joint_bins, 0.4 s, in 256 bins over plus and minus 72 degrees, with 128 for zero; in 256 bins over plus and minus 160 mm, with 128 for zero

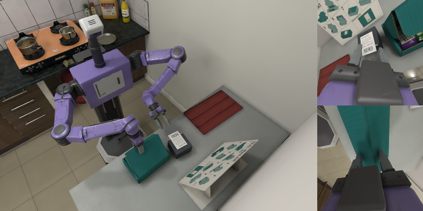R joints 91 30 94 95 -64 -108 7, 544 -73 179, 21 1 -98, 98 4 21, 51. L joints 115 48 48 137 -134 -84 92, 506 152 158, 85 -2 -52, -37 -72 -58, 46. Torso joints 753. Base. Camera 1020 -285 1215, -50 37 -78, 61 79 -1

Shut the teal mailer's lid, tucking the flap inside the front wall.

120 138 120 157 78 141 146 116 136 132 107 131 112 137 90 126 128 128 128 128
